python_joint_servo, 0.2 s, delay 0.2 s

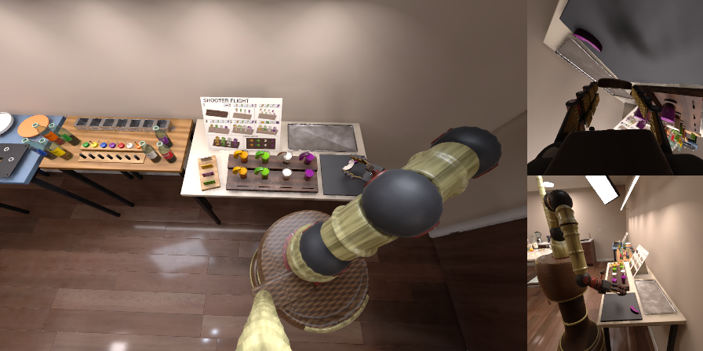R joints 79 24 64 76 83 54 -14, 340 -436 113, 80 9 -60, -42 79 -44, 70. Torso joints 426. Camera 31 160 1037, 41 -16 -90, -37 -93 0
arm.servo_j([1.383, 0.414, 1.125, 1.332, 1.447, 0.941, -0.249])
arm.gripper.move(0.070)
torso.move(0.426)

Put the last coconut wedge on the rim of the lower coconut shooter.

arm.servo_j([1.300, 0.063, 1.376, 1.497, 1.559, 0.970, -0.949])
arm.gripper.move(0.068)
